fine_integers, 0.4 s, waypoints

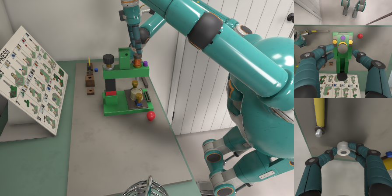R 606 -321 34, 28 -41 -87, 81 58 0, 24, tips 0 -20 144, 12 20 146, -12 21 146. L 550 -27 276, -17 -4 -98, -19 98 -1, 45, tips 0 32 145, 12 -30 146, -12 -31 146. Base. Camera 522 707 599, -2 -80 -61, -100 -1 5
60562,-32133,3427,12180,23680,-3298,2360,0,-2029,14449,1151,2019,14612,-1151,2063,14600,54971,-2699,27582,2799,-29524,391,4547,0,3201,14540,1151,-3046,14618,-1152,-3065,14648,0,0,0

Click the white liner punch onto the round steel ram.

60590,-32153,3359,12099,23687,-3115,889,0,-103,13646,1151,252,13936,-1152,370,14000,54952,-2841,24805,2814,-29525,257,2819,0,1859,14297,1152,-2080,14518,-1151,-2027,14547,12,-31,1
